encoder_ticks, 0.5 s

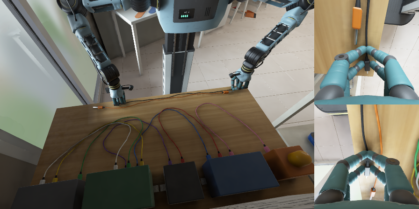R joints 48 94 -96 118 64 -47 36, 266 -417 15, 0 -1 -100, 100 -3 0, 0, tips 19 -4 131, 19 6 131, -19 13 131, -19 -10 130. L joints 43 78 -92 129 48 -61 67, 264 282 17, 0 1 -100, -100 -8 0, 0, tips 18 5 132, 19 -7 133, -19 -11 131, -19 14 131. Torso joints 794. Base. Camera 795 -249 674, -59 5 -81, 13 99 -4
2588,3119,952,3388,2782,1515,2456,0,19,-4,131,19,6,131,-19,13,131,-19,-10,130,2538,2940,996,3520,2594,1348,2810,0,18,5,132,19,-7,133,-19,-11,131,-19,14,131,794,0,0,2048

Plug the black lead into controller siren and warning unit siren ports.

2607,3158,982,3427,2816,1473,2433,0,19,25,111,19,-33,100,-19,-26,103,-19,27,103,2561,2971,1019,3561,2634,1314,2796,0,18,-25,112,19,34,99,-19,28,103,-19,-25,104,794,0,0,2048
